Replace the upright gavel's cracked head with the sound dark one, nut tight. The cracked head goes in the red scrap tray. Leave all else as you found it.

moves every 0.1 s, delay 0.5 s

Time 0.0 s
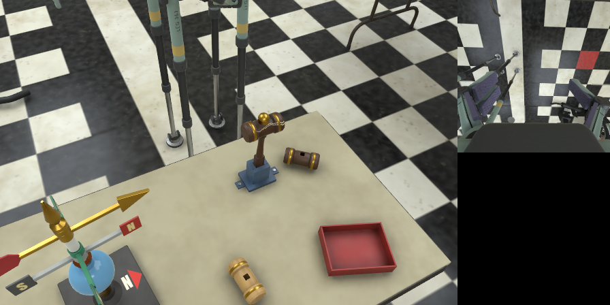C551 R408623475500600500412500453120e488602464

hold
B505500500
B517500500
B534500501
B546500501
B553500501
B551499500
B543499500
B529500500
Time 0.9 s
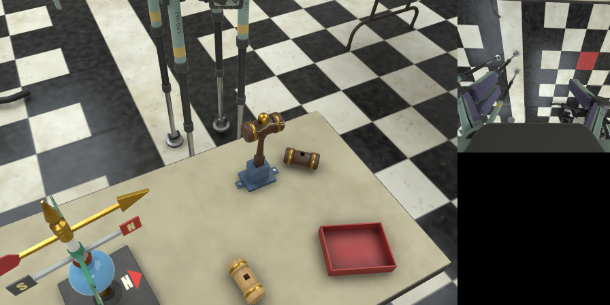C551 R409622472500600500412500453120e489601462

hold
hold
hold
hold
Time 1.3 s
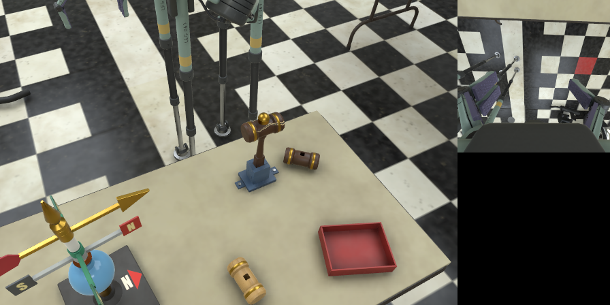C551 R420623452500600500412500452120e499601444

hold
hold
hold
hold
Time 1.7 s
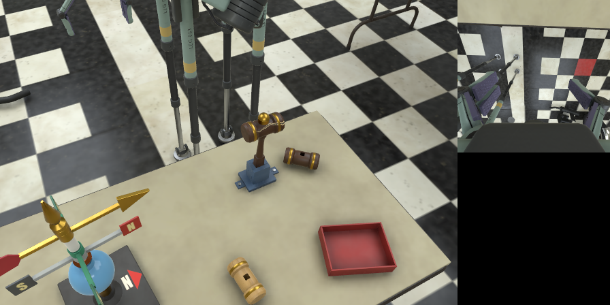C551 R422622448500600500412500452120e503602437

hold
R507500497500498500497
R517501494500495500490
R532503488500491500500
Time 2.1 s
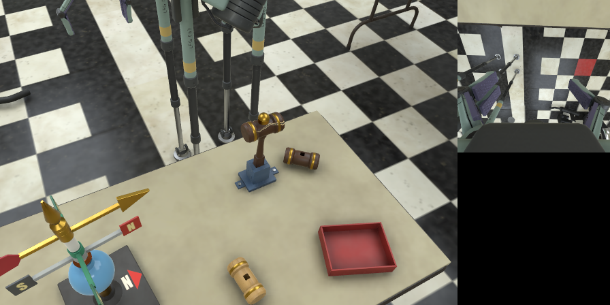C551 R422623448500600500412500452120e503601437

R544504484500488500487
R552504481500486500500
R555504479500485500485
R554505479501484499500
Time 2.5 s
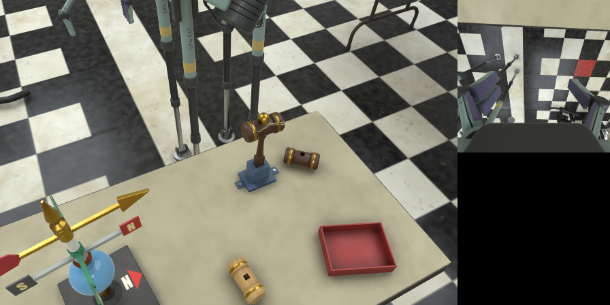C551 R424623447500600500413500450117e504602437

R555505479501484499488
R556505480500484499500e551508517
R556506480500484499486e549505522
R556506479500484499500e547504525
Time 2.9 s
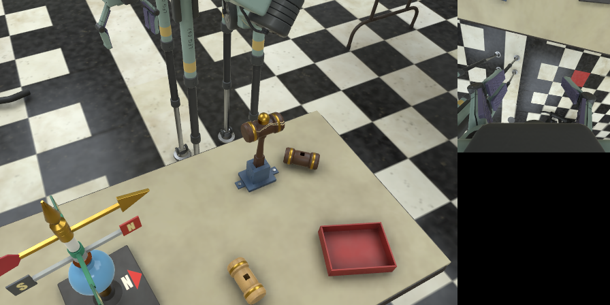C551 R444624440499600499424499435099e522604437

R555507479500484499486e543505526
R554507480500485500500e538506527
R555508479500485500487e536502532
R554509480500485499500e532492539
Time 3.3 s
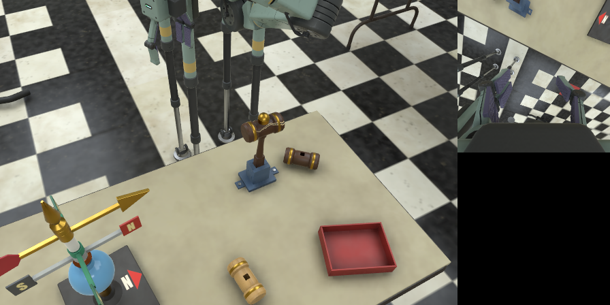C551 R467627432499600500441499419083e544608442

R553510480500484499489e527493537
R546512483500486499500e521502526
R537515486500489500497
R521515492500493500500
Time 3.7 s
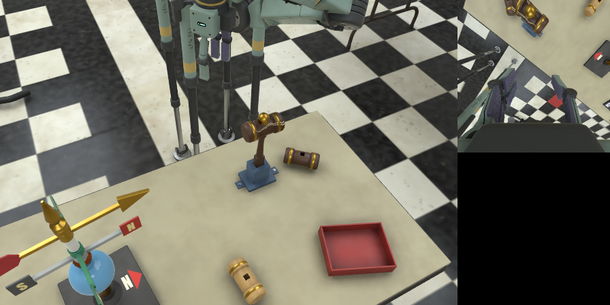C551 R491630423499600500461500408066e563611453

R508513497
R501509499
R499505500499500499500
hold
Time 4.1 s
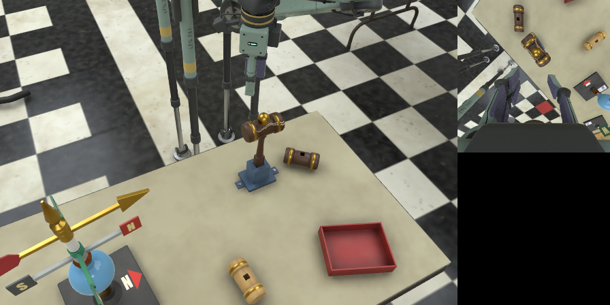C551 R513635416500600501482500402052e575610468

hold
hold
hold
hold
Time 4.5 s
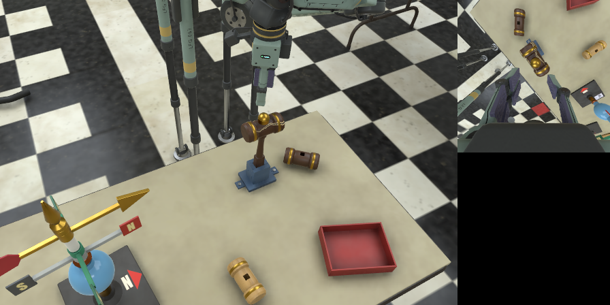C551 R517639414500600500486500401052e578614470

R501506499500505500497
R502512498500511500490e503505501
R504521497500518500500e505506503
R505526497500523500492e506505506
R505528497500523500500e507511503
R504526497500519500500e506516499
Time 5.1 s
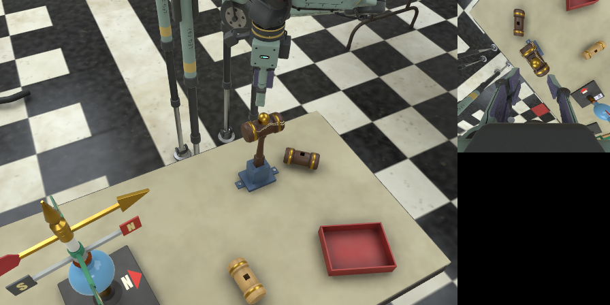C551 R516640414500600500486500401052e578614470

R502520498500511500500e504510500
R501514500500504500463e502502503
R500507500500501500500e501498503
hold
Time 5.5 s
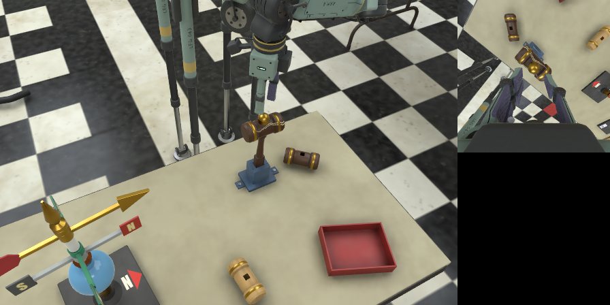C551 R518648413500600500462500407038e580616471

hold
hold
hold
hold
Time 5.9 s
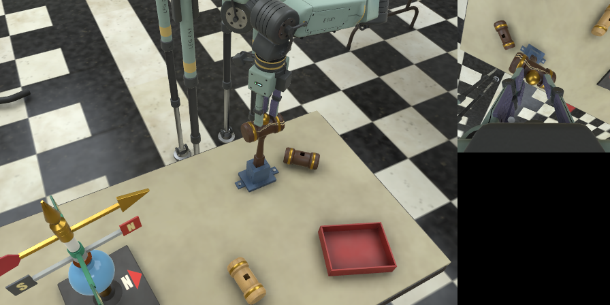C551 R519657412500600500446500416033e582620472

hold
R500500500500487500500
R500500500500473500500
R500500500500460500500
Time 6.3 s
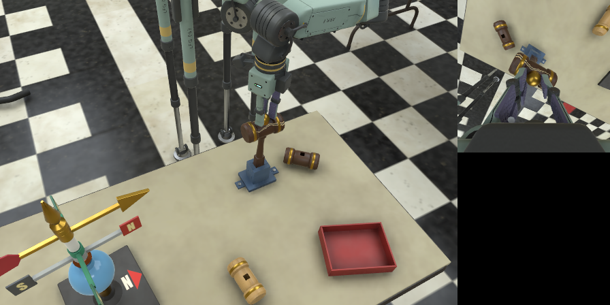C551 R519657412500600500446500416026e582620472

R500500500500450500500
R500500500500445500500e497485508
R500500500500445500500e498491505
R500500500500445500500e500500500
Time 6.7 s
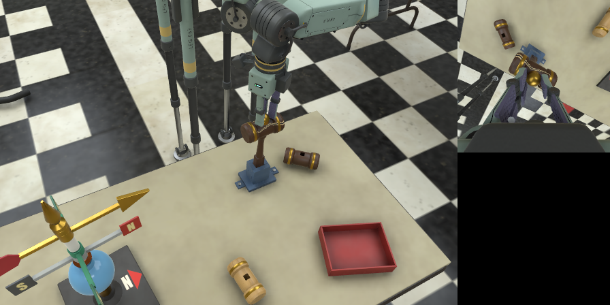C551 R519657412500600500452500412025e582619472

R500500500500444500500e500500500
R500500500500444500500e500500500
R500500500500443500500e500501499
R500500500500445500500e500499501
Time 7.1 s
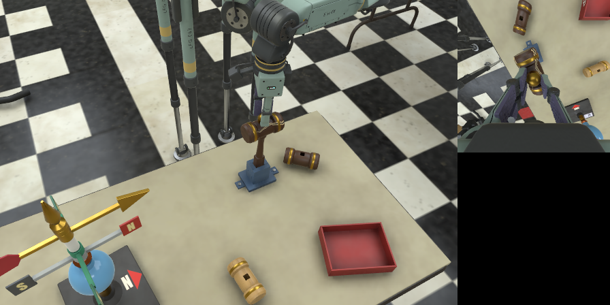C551 R519657412500600500519500402025e581612476

R500500500500445501500e501501500
R500500500500444501500e502506498
R500501500500445501500e500502499
R499501500500444501500e500499501
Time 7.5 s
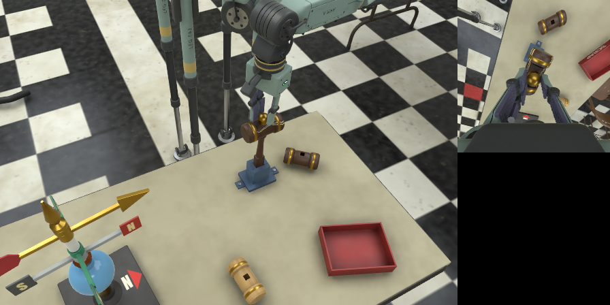C551 R519657412500600500585500447025e581611477

R499501500500444501500e499497502
R500501499500444501500e501501501
R500501499500445500500e502506498
R500501500500445500500e501502499
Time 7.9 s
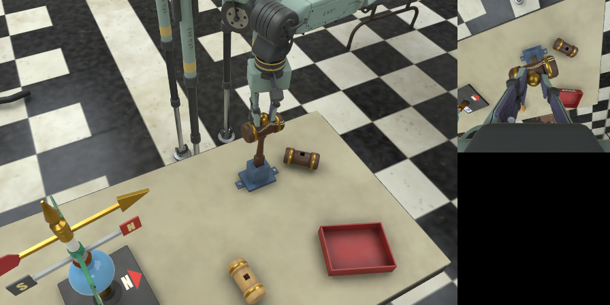C551 R519657412501600500596500526025e581612476

R500501500499447500500
R500501500499455500500e496484509
R500501499500468500500
R500501499500482500500
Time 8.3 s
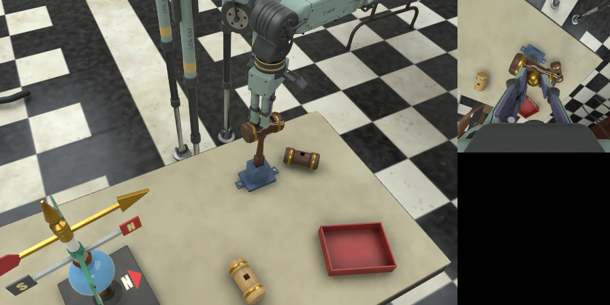C551 R519657412500600500546500589025e580611477

hold
hold
hold
R500500500499508500511
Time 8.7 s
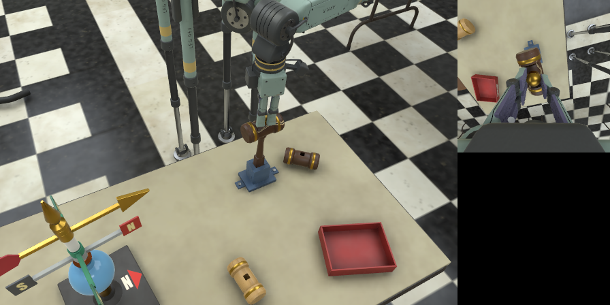C551 R519657413500600500473500596025e580608478

R500500500499518500500
R500500500500534500500
R500500500500548500500e507524488
R500500500500553500500
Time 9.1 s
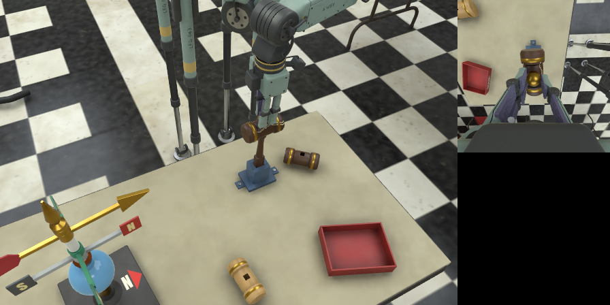C551 R519657412500600500458500591025e579606479

R500500500500555500500
R500500500500555500500
R500501500500555500500e501510495
R500500500500556500500e500505497
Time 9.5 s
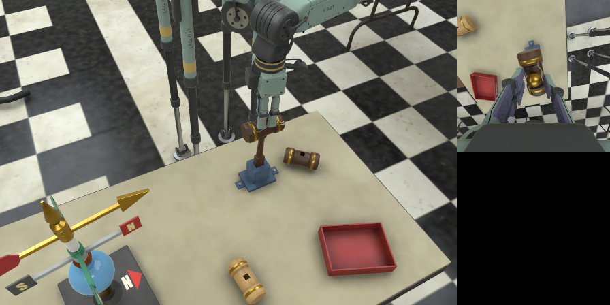C551 R519657412500600500484500599037e580609477

R500500500500555499500e499499499
R500500500500556500500e499496501
R500500500500556500500e500499501
R500500500500554500500e500501500
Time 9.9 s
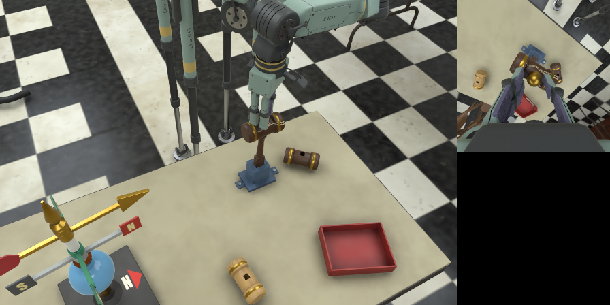C551 R519657412500600500559500581037e582619473

R500500500500555500500e500502499
R500500500500555500500e500497502
R500500500500555500500e501502499
R500500500500555500500e500500500
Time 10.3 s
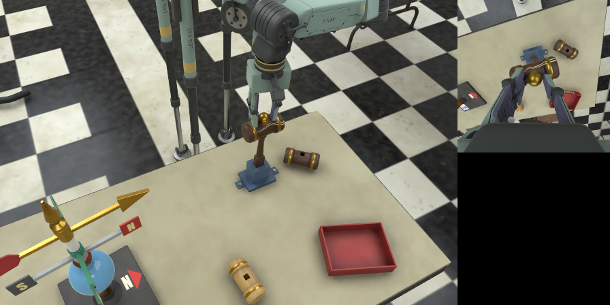C551 R519657412500600500599500511037e582620472

R500500499500555500500e500500500
R501500500500556500500e500498502
R500500500500555500500e501503499
R500500500500554500500e500501499
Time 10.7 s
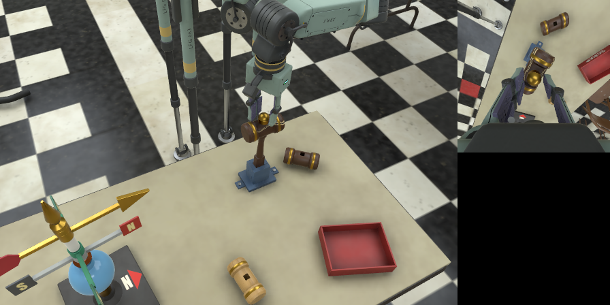C551 R519657412500600500576500436037e582620472

R499500500500555500500e500497502
R500500500500555500500e500499501
R500500500500555500500e500500500
R500500500500556500500e500501499
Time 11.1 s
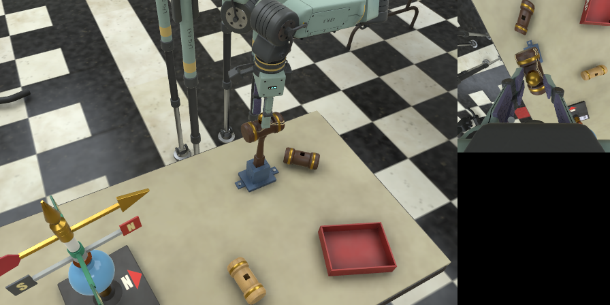C551 R519657412500600500504500400037e582620472

R500500500500555500500e500498501
R500500500500556500500e500503498
R500500500500553500463e500505497
R500500500500544500500
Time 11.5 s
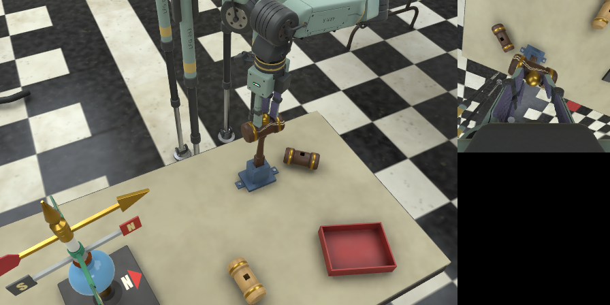C551 R519657412500600500431500428037e582620472

R500500500500532500500
R500500500500517500500
R500500500500506500500
hold
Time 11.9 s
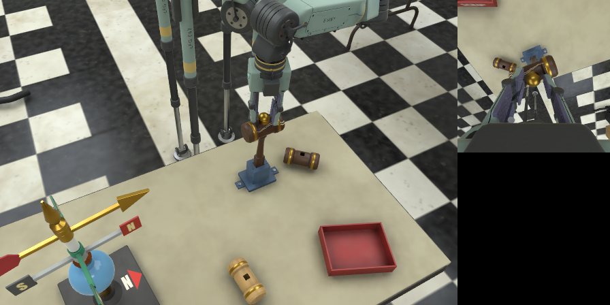C551 R519657412500600500400500501037e582620472

hold
hold
hold
R500500500500487500500e499491504
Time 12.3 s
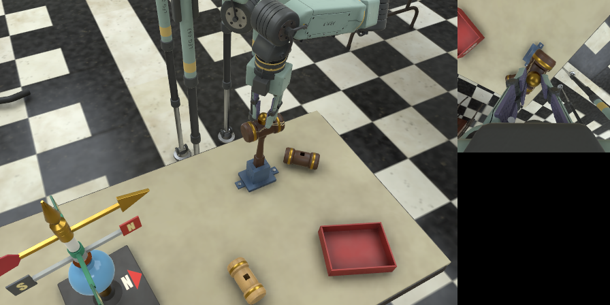C551 R519657412500600500412500548026e583624470

R500500500500473500500
R500500500500460500500
R500500500500452500500
R500500500500447500500
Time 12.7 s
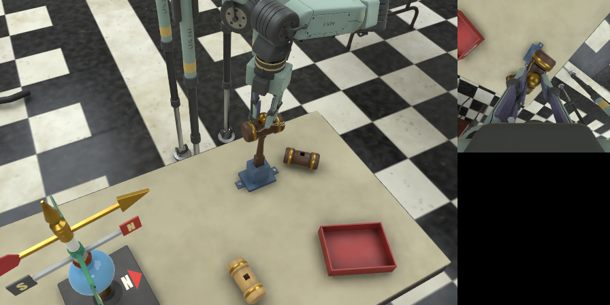C551 R519657412500600500413500549026e583624470

R500500500500446500500
R500500500500446500500e498489506
R500500500500446500500e498494502
R500500500500447500500e499498500
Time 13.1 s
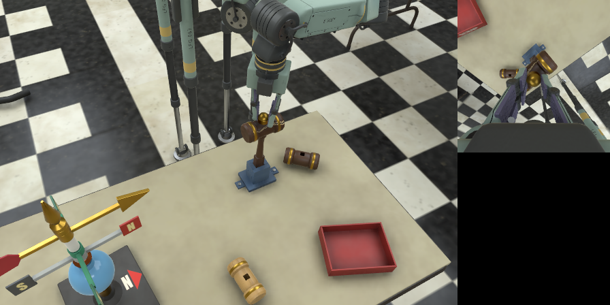C551 R519657412500600500401500516026e582620472

R500501500500446500500e501502499
R500501500500447501500e500500500
R500501500500446501500e500502499
R500501500500445500500e500501500
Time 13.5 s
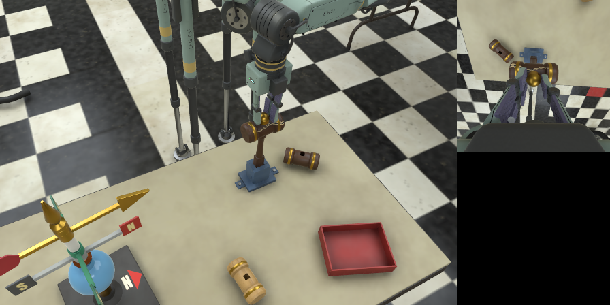C551 R519657412500600500420500440026e581612476

R499501499500445500500e500502499
R500501499500445500500e501502499
R500501500500445500500e500500500
R500501500500446500500e501503499
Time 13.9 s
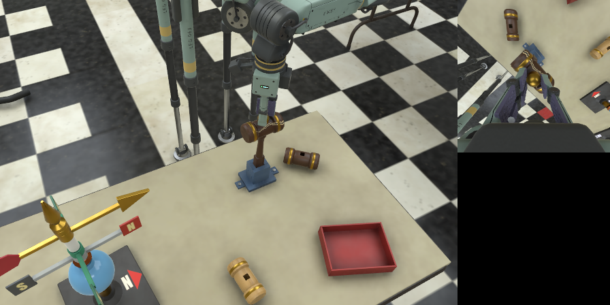C551 R519657412500600500486500401026e581611477

R500501500500446500500e501502500
R500501500500446500500e501501500
R500501500500446500500e501502499
R500501500500447500500e500499501
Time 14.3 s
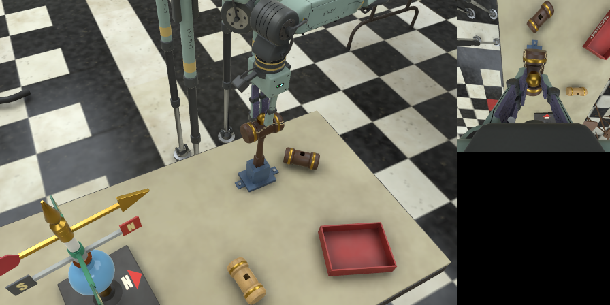C551 R519657412500600500562500421025e581612476

R500501499500446500500e500498502
R500501499500445500500e499497502
R500501500500446500500e501502500
R500501500499447500500e501501501
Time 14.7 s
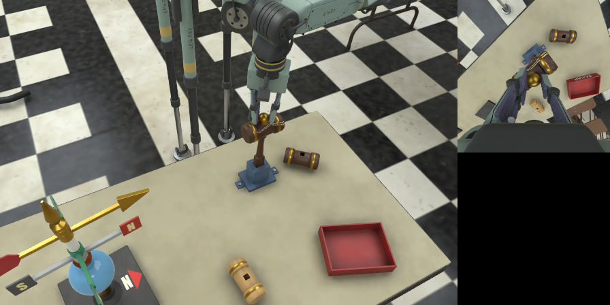C551 R519657412500600500600500491025e581612476

R500501500499446500500e501501500
R500501499500445500500e499497501
R500501499500448500500e500499501
R500501500500456500500
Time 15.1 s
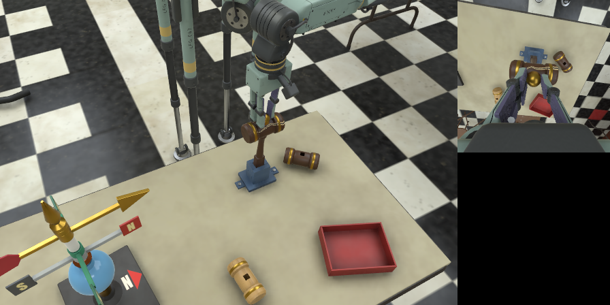C551 R519657412500600500576499565025e580611476

R500501500500469500500
R500501500500483500500e499495504
hold
hold
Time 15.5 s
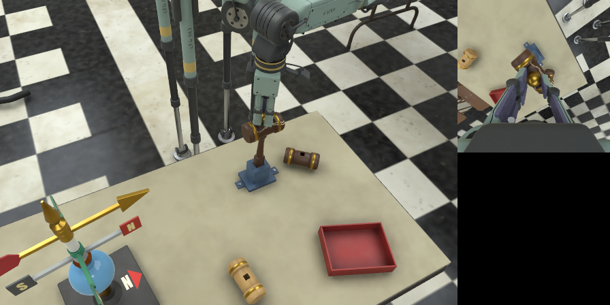C551 R519657412500600500507500600025e580611476

R500501500500500500500
hold
R500501500500502500511
R501501500500508500500
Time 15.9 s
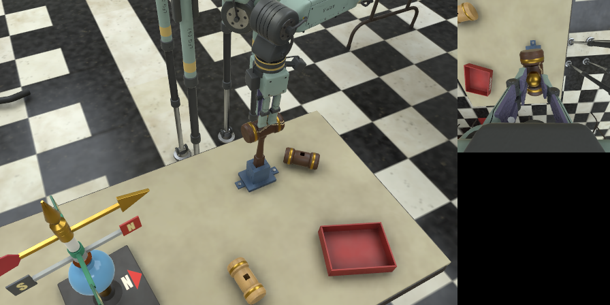C551 R519657412500600500460500592025e580608478

R501500500500518500500
R500499500500534500500
R499499500500547500500
R500500500500554500500e505526486
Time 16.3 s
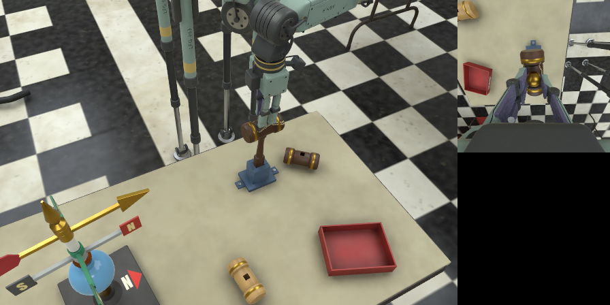C551 R519657412500600500459500591025e580608478

R500501500500554500500
R500501500500555500500e502512494
R500500500500555500500e499501498
R500499500500556500500e499497501
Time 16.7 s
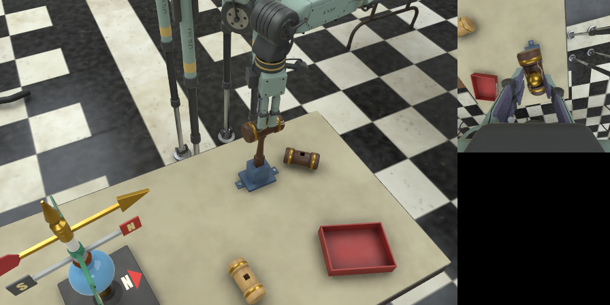C551 R519657412500600500485500599037e581612476

R500500500500554500500e500501499
R500500500500555500500e500501499
R500500500500555500500e500498501
R500500500500556500500e500500500
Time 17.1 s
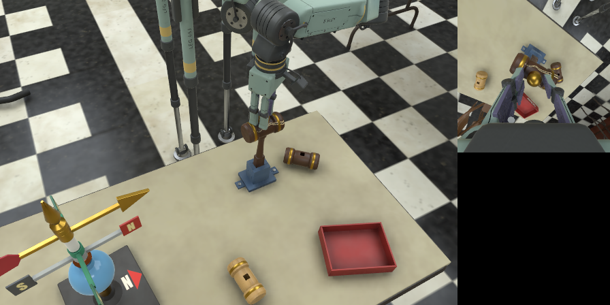C551 R519657412500600500561500580037e582620472

R500500500500556500500e500500500
R500501499500555500500e500501499
R500500500500556500500e500497502
R500500500500555500500e500502499
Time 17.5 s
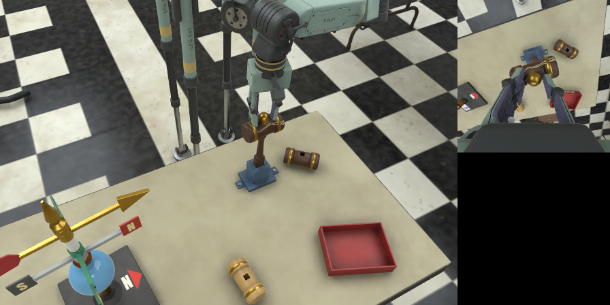C551 R519657412500600500600500510037e582620472

R500500500500554500500e500500500
R500500500500555500500e500500500
R500500500500555500500e500497502
R500500500500555500500e500502499
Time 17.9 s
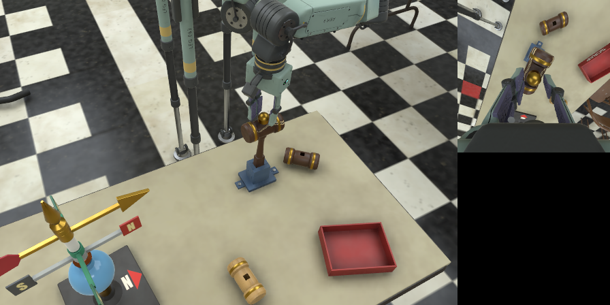C551 R519657412500600500575500434037e582620472

R500500500500554500500e500500500
R500500500500554500500e500498501
R500500500500556500500e500500500
R500500500500555500500e500500500
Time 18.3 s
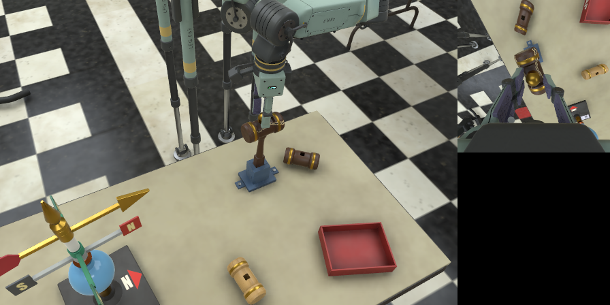C551 R519657412500600500503500400037e582620472

R500500500500555500500e500502499
R500500500500556500500e500497502
R500500500500554500463e500502499
R500500500500544500500
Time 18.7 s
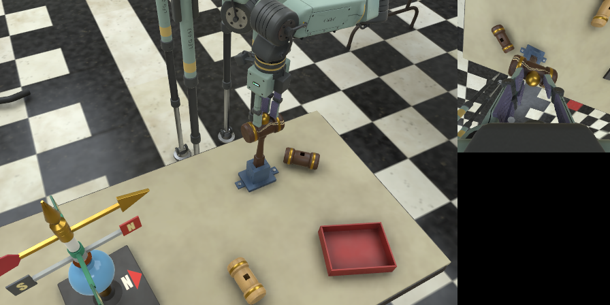C551 R519657412500600500429500429037e582620472

R500500500500532500500
R500500500500517500500
R500500500
R500500500500501500500
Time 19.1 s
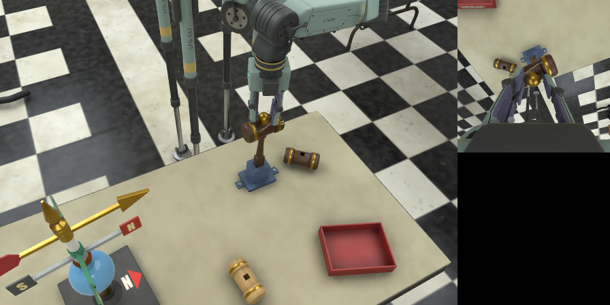C551 R519657412500600500400500504037e582620472

hold
hold
R500500500500487500500
R500500500500473500500
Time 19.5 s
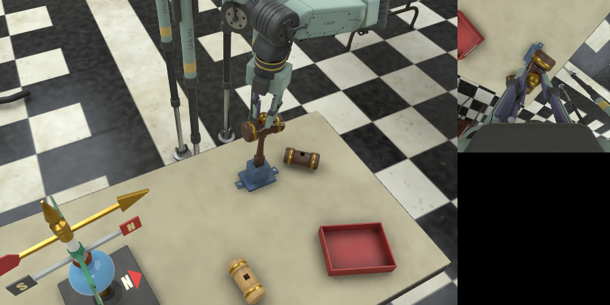C551 R519657412500600500413500550026e583624470

R500500500500461500500
R500500500500451500500e497476512
R500500500500447500500
R500500500500446500500
